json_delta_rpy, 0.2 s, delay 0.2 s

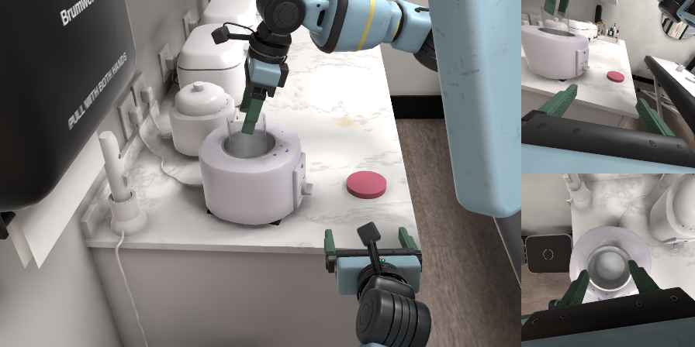R 539 -471 1078, 33 6 -94, 18 -98 0, 70. L 330 -259 977, 9 -97 -21, -100 -9 -1, 105. Camera 394 373 1544, 12 -81 -57, -99 -11 -6

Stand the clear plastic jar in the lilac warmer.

{"right": {"position": {"x": -0.9, "y": -0.2, "z": -14.1}, "grip": 0.54}}
